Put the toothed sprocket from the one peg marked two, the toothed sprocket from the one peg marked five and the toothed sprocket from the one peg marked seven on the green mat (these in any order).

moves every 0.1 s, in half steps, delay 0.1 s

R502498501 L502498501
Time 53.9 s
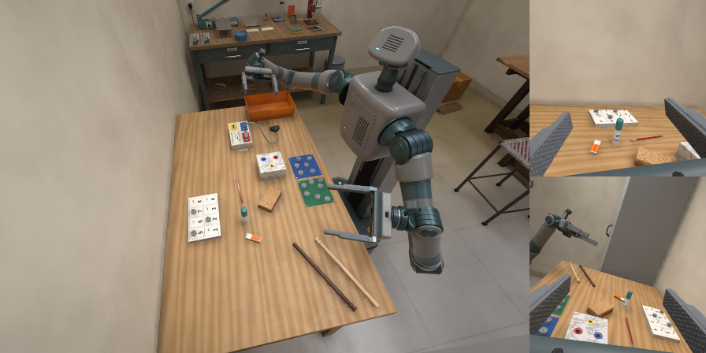C550 R493642493511507401402482488128e536686608 L543654348403507522518466592128e647725336

R502496501 L502496501
R502488501e498490499 L502488501e500488500
R502476501e498478499 L503476499e499478502
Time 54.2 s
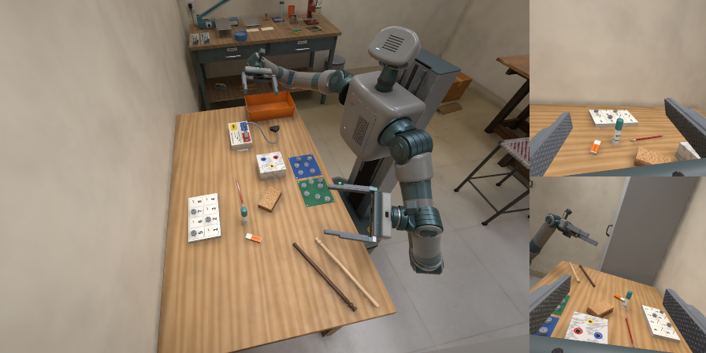C550 R493642493511507401402482488128e536686608 L543654348403507521518465592128e647724336

R502460501e500462500 L503460499e499462502
R504450499e498452499 L503450499e498452499
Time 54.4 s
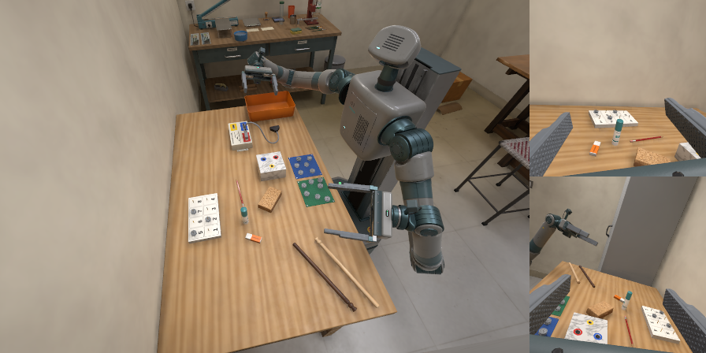C550 R493640493511507401402482488128e536683608 L543652348403507521518466592128e647722336

R504438499e496444499 L502438501e496440492
R503434499e494440498 L502434501e497438490
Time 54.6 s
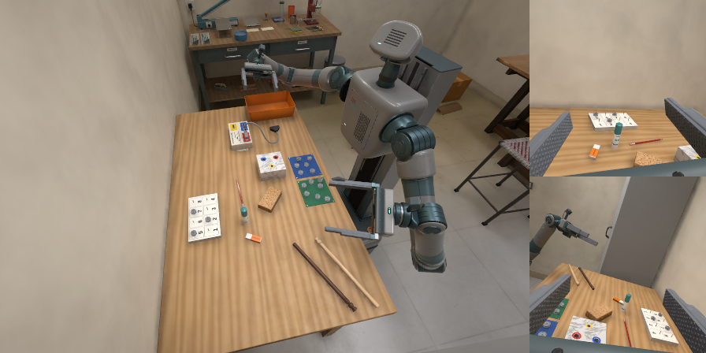C550 R493635493511507401402482488128e536678608 L543647348403507521518466592128e647717336

R502434501e494440498 L502434501e499438491
R502440501e498444499 L502440501e499442496
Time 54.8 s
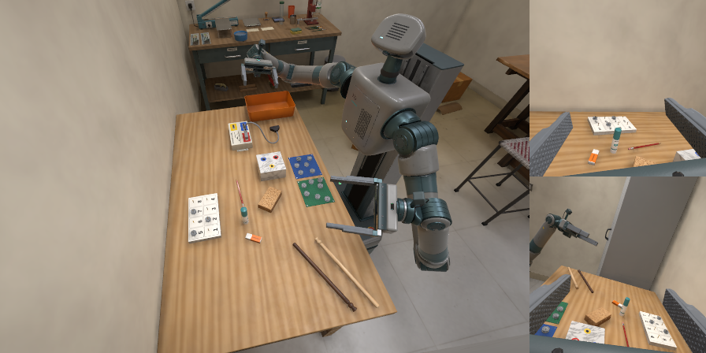C550 R493630493511507401402482488128e535673608 L543642348403507521518466592128e647711335

R502444501e498446499 L502444501e500446500
R502444501e498446499 L502444501e499448502
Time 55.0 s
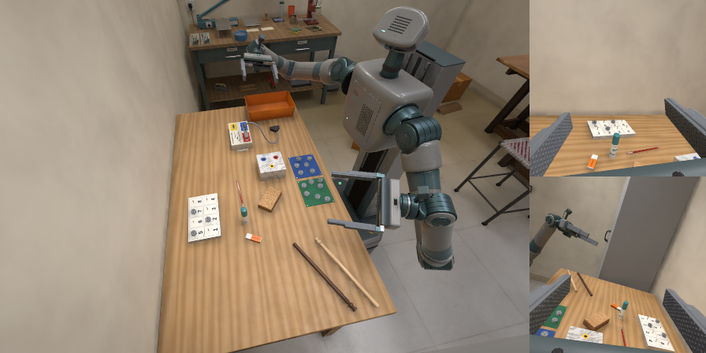C550 R493625493511507401402482488128e535668608 L543637348403507521518466592128e647706335

R502444501e498446499 L502444501e499446502
R502444501e498446499 L503444499e500446500
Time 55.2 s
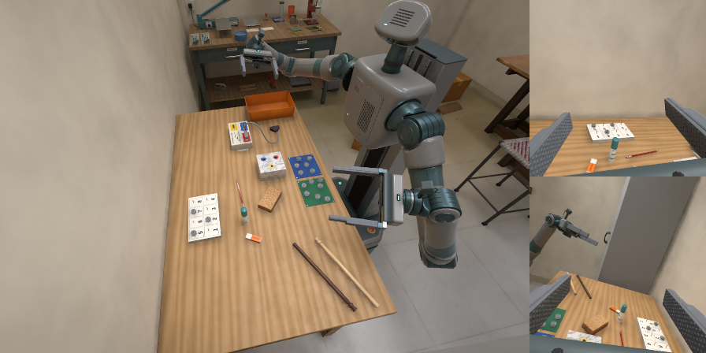C550 R493620493511507401402482488128e535663608 L543632348403507521518466592128e647702335

R504448501e500448500 L504448499e499450502
R504446501e498450499 L504448499e500450500
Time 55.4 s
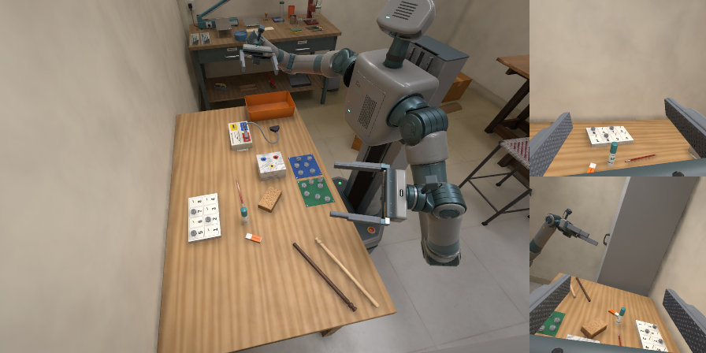C550 R493615493511507401402482487128e535659608 L543627348403507521518466592128e647697335

R504450501e501452498 L502450501e499452502
R503446499e499450497 L502446501e500448500
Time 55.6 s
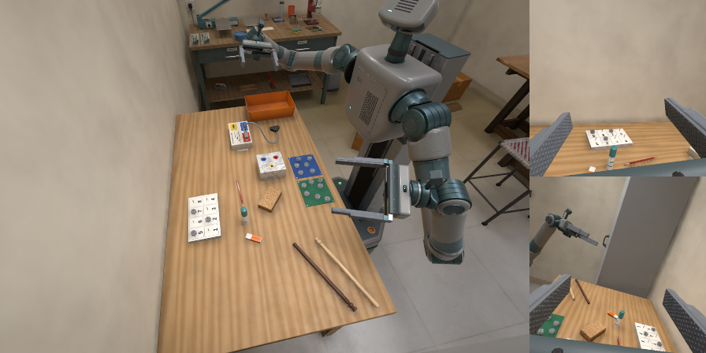C550 R493611493511507401402482488128e535655608 L544623348403507521518466592128e647693335

R503446499e498448499 L502444501e500446500
R503444499e498446499 L502444501e500446500
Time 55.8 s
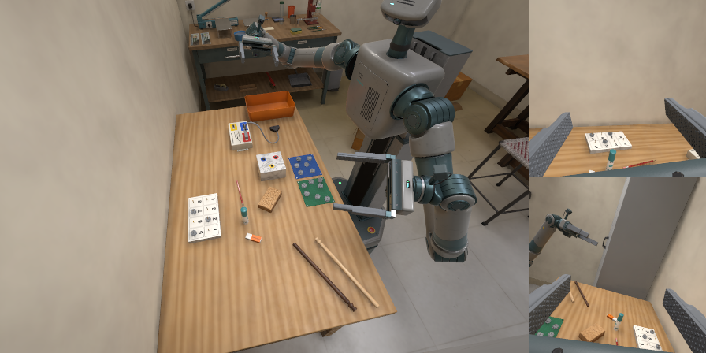C550 R493606493511507401402482488128e535650608 L543618348403507521518466592128e647688335

R502444501e498446499 L502446501e500448500
R502446501e498448499 L502448501e499448502
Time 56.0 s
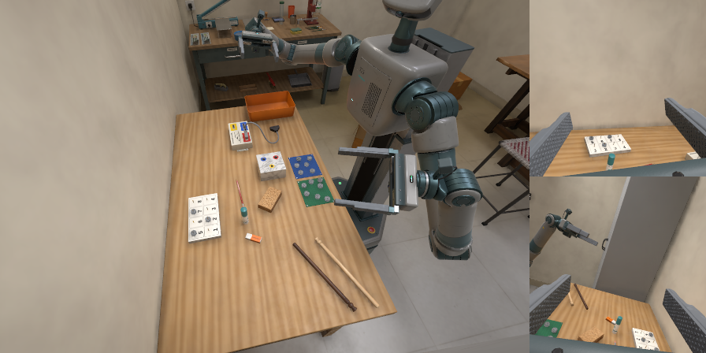C550 R493602493511507401402482488128e535645608 L543614348403507521518466592128e647683335

R502448501e501450498 L502450501e501452504
R502456501e504454499 L504456499e502456511
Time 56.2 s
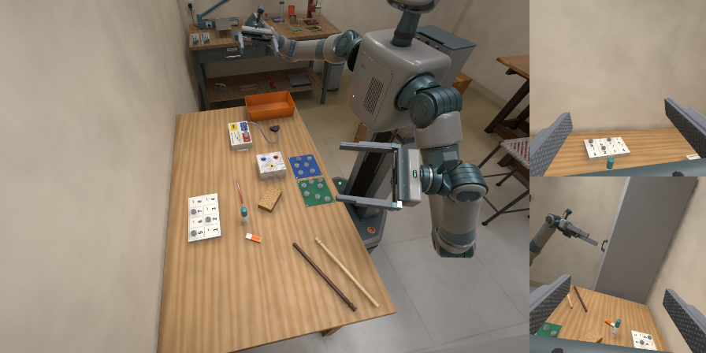C550 R493597493511507401402482488128e535641608 L543609348403507521518466592128e647679335

R504468501e504464499 L504466499e502468511
R504482501
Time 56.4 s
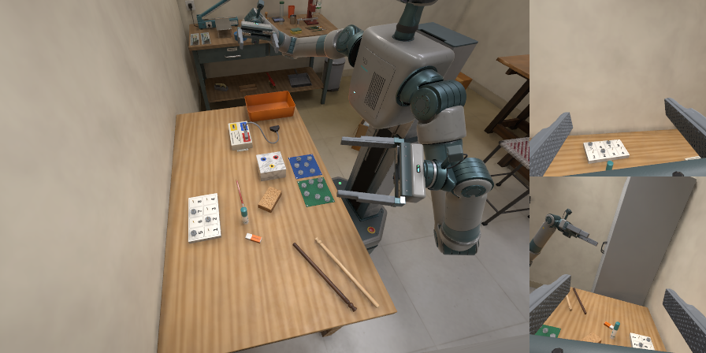C550 R493593493511507401402482488128e536637608 L543606348403507521518466592128e647676336

L502492501
hold
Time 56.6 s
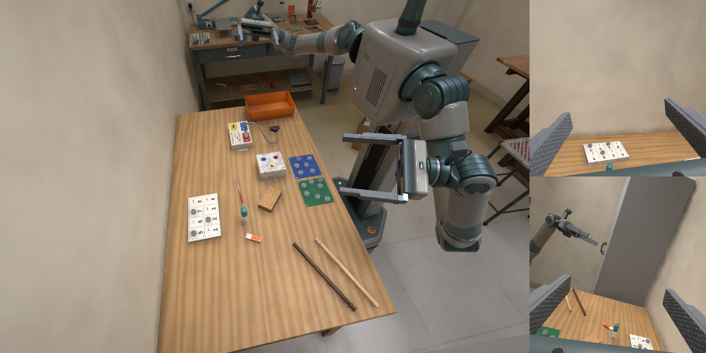C550 R493592493511507401402482488128e536636608 L544604348403507521518466592128e647675337

hold
hold
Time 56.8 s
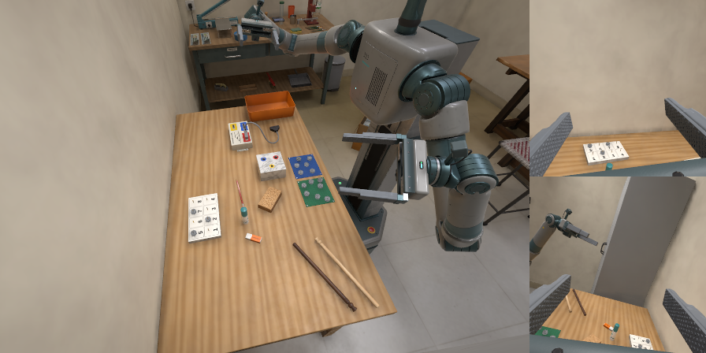C550 R493592493511507401402482488128e536636608 L543604348403507521518465592128e647675336

hold
B500501503
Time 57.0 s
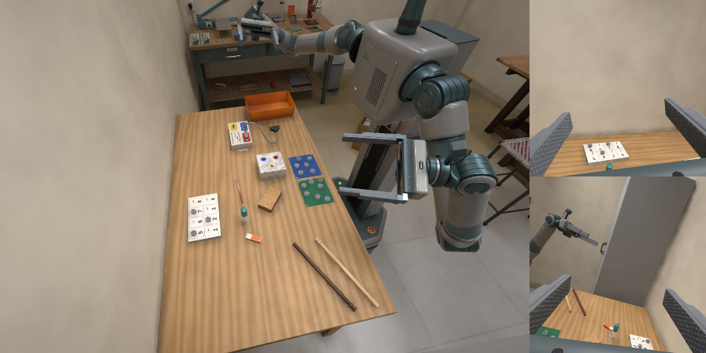C550 R493592493511507401402482488128e536636608 L543604348403507521518465592128e647675336

B500504513
B499509530
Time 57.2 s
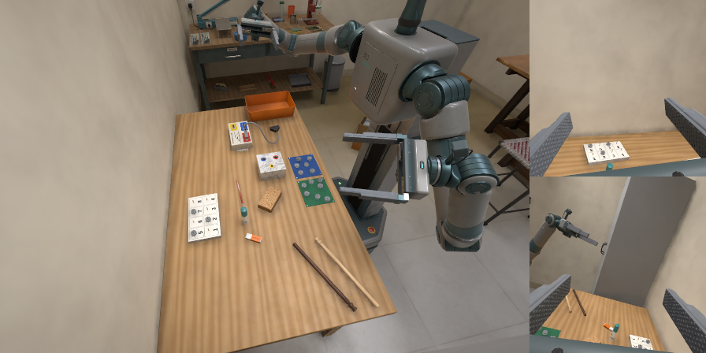C550 R493592492513507401403482486128e534636606 L545604347402507520517466592128e649675336

B499515547
B498519560
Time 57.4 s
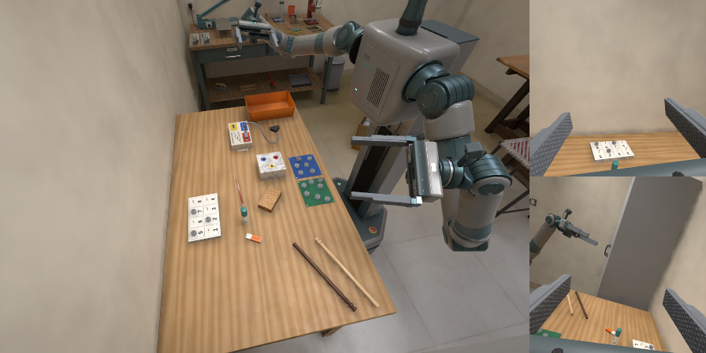C550 R492592481519507402404482480128e527636597 L554604340401507514511466593128e659675335

B498521568
B498521570
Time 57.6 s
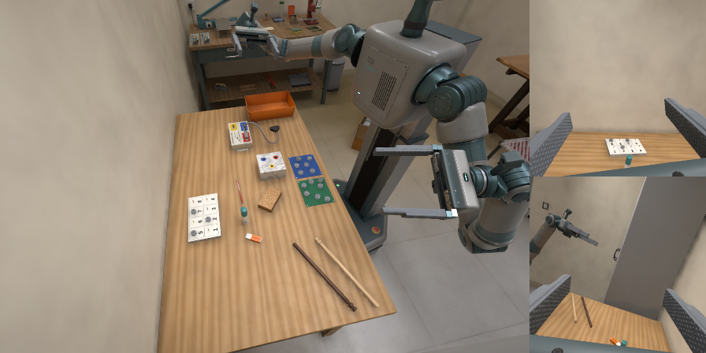C550 R494592463528507404406482471128e517636583 L569604329400507504502465594128e674675335

B498520565
B498517556
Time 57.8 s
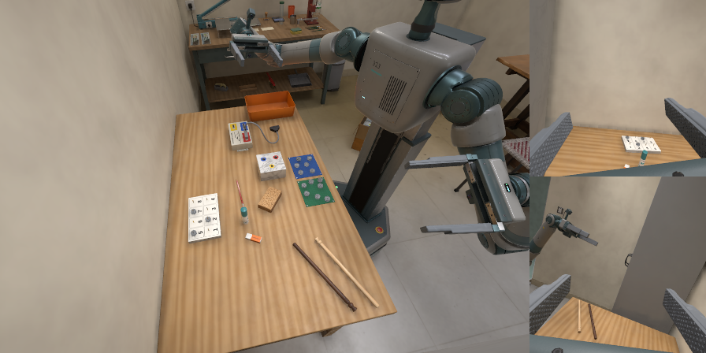C550 R498592446537507407409482462128e509636568 L585604320400507495493465594128e688675336

R501498504 B499513542
B500507524
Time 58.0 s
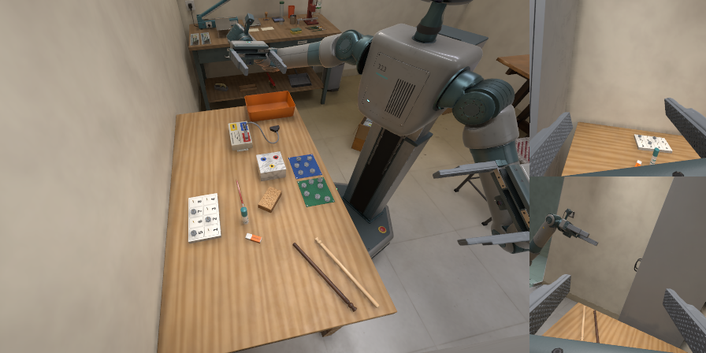C550 R501592435543507410412482456128e504636558 L596604315401507488487465593128e698675338

hold
hold
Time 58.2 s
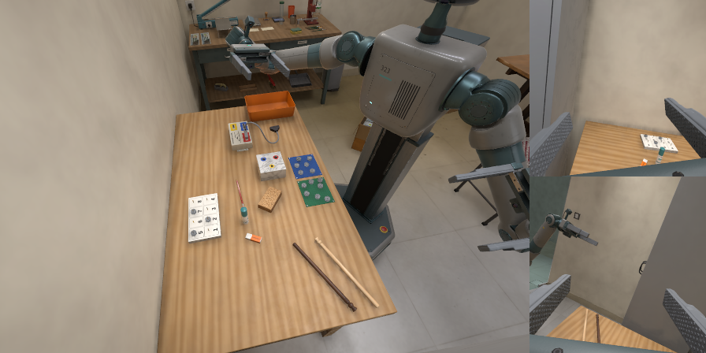C550 R502592432545507411413482455128e502636555 L599605313401507487485465593128e700675338

hold
hold
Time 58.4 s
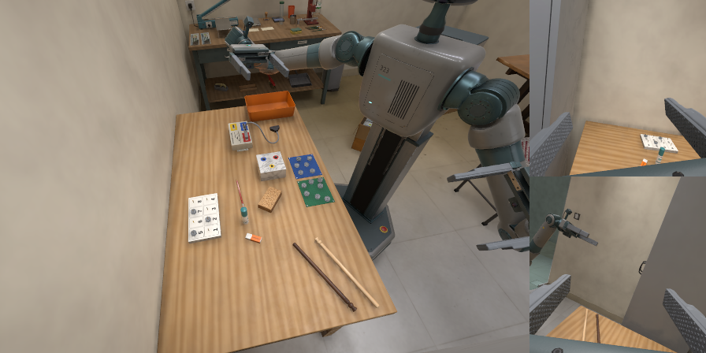C550 R501592433545507411412482455128e503636555 L598604314401507487485466593128e700675338

hold
hold
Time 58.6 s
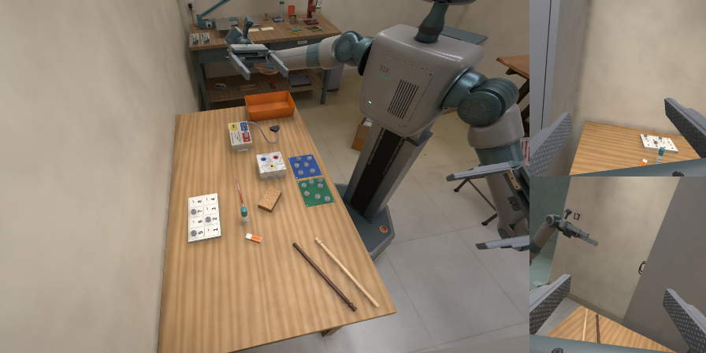C550 R501592433545507411412482455128e503636555 L598604314401507487485466593128e700675338

hold
hold
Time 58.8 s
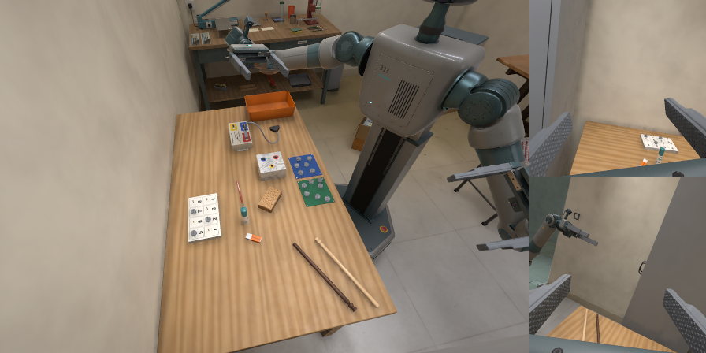C550 R501592433544507411412482455128e503636555 L598604314401507487485466593128e700675338

R494508498500502500500
R486518491503504499500
R471540481505510498500
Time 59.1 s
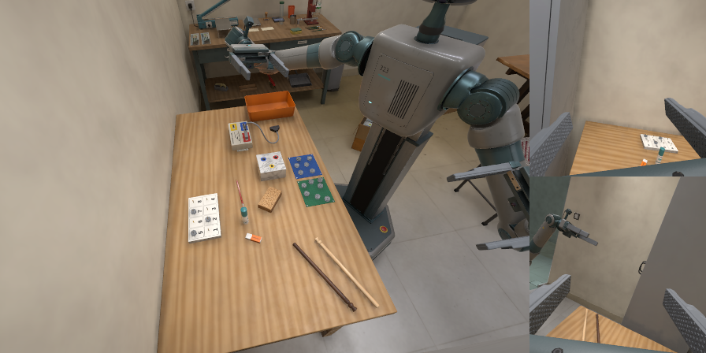C550 R501593433544507410412482455128e503637555 L598604314401507487485466593128e700675338

R455560471510514497496
R438584460512520496500
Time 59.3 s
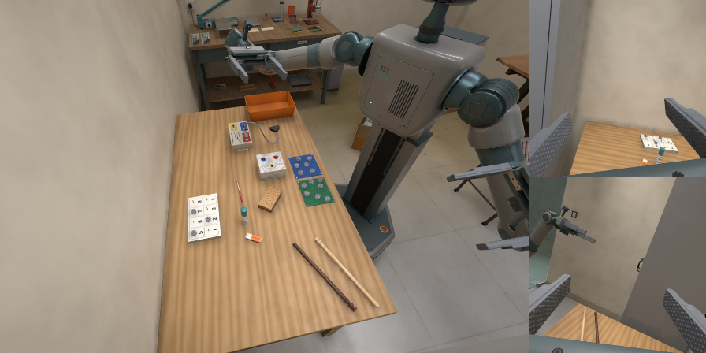C550 R498596431542508409411484458126e503638555 L598604314401507487485466593128e700675338

R428596453515526495487
R421606448517532494500
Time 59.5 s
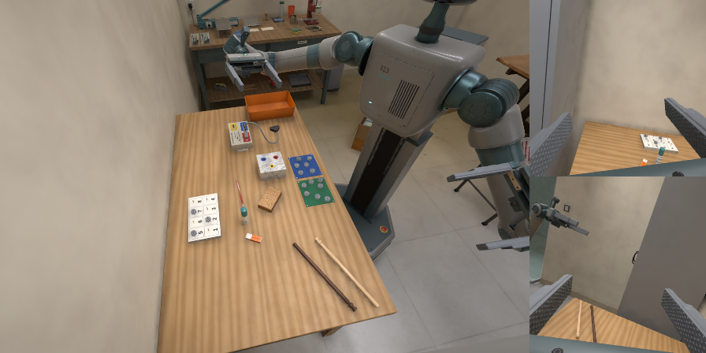C550 R492604427537511408408487462112e503639554 L598604314401507487485466593128e700675338

R419608447522536493486
R418610449522538493500
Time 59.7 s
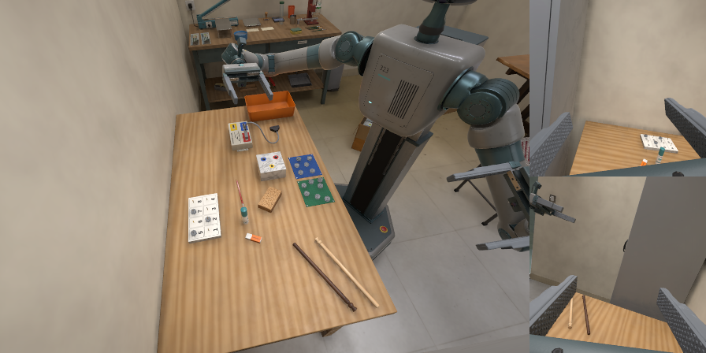C550 R485613423528515405405490470098e503639554 L598604314401507487485466593128e700675338

R418608449524538492486
R417608448524540492500
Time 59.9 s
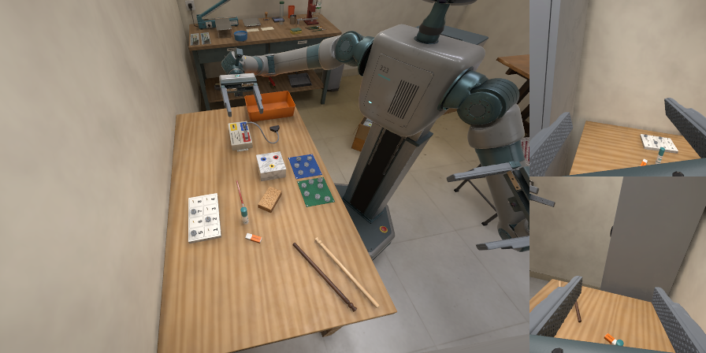C550 R478623418518521404402494480084e502639553 L598604314401507487485466593128e700675338

R417608448524542492487
R417606448524542492500
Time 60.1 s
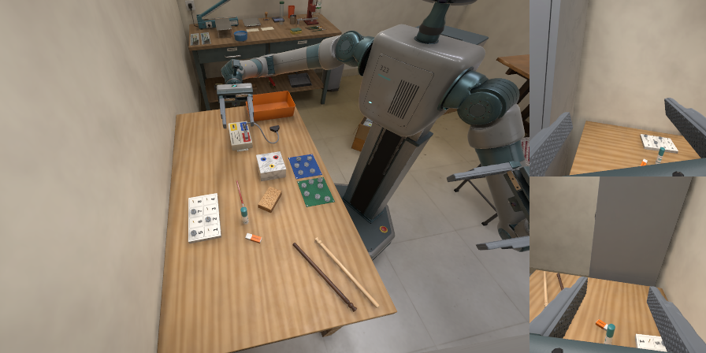C550 R471632413508527404400498491071e500639550 L598604314401507487485466593128e700675338

R418604449524542492486
R418604449524542492500
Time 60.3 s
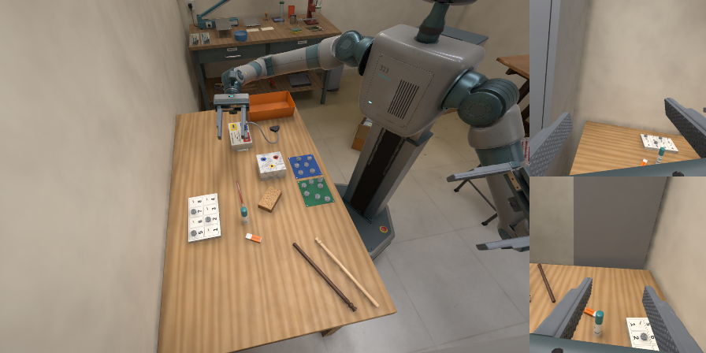C550 R464642409498534406400501503057e498640546 L598604314401507487485466593128e700675338

R418604449526544492487
R417604448524544492500
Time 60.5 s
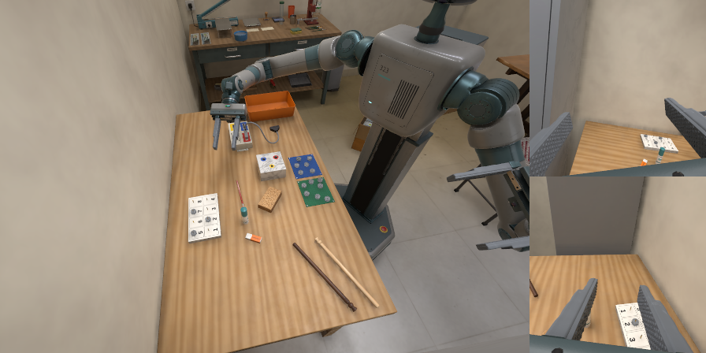C550 R457651404488541409401503514044e496643540 L598604314401507487485466593128e700675338

R415602448524542492500
R414604450524540492500
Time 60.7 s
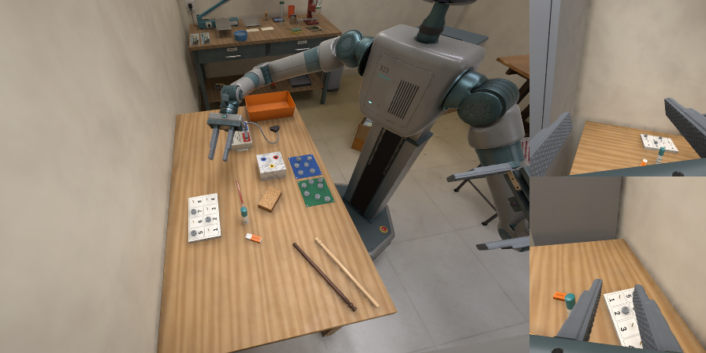C550 R450660400478548415404504527043e495647532 L598604314401507487485466593128e700675338

R416602450524540494500
R418602449522538493500
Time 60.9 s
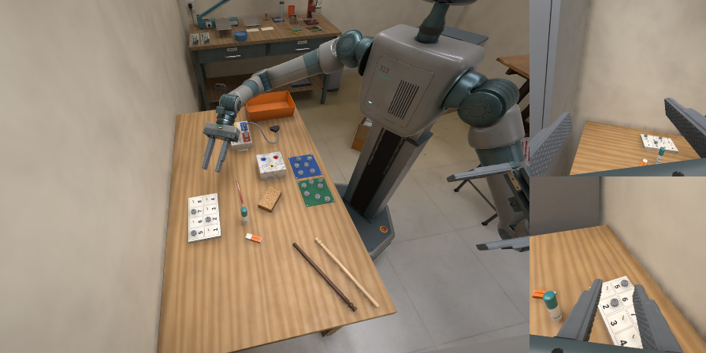C550 R442669395471554421407504537043e494651523 L598604314401507487485465593128e700675338

R420600450519536494500
R422598452519532494500
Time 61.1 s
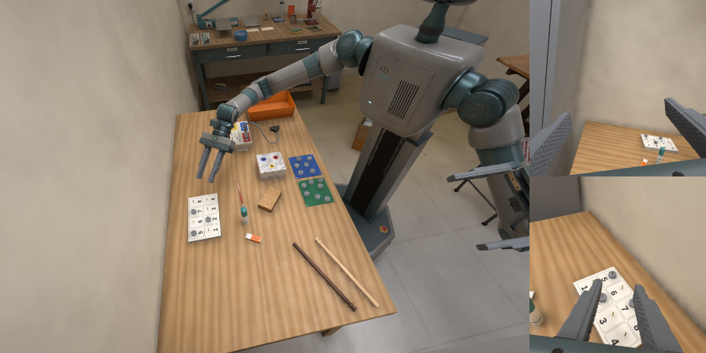C550 R435678391464559428412504547043e494655513 L598604314401507487485465593128e700675338

R427594454517528495500
R437582462514524497500
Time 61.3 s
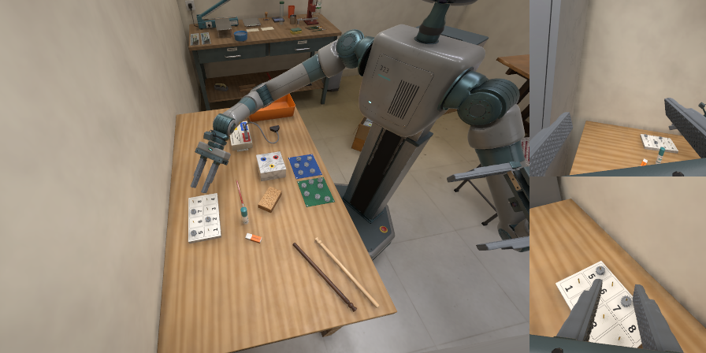C550 R429687386459564435417502555043e494657503 L598604314401507487485465593128e700675338

R451568470510518497500
R468548482507514498500
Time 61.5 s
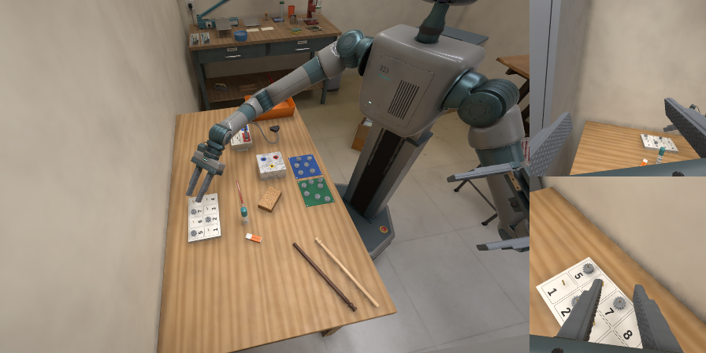C550 R423694383456567440420501560043e494658496 L598604314401507487485465593128e700675338

R482532491
R492516497
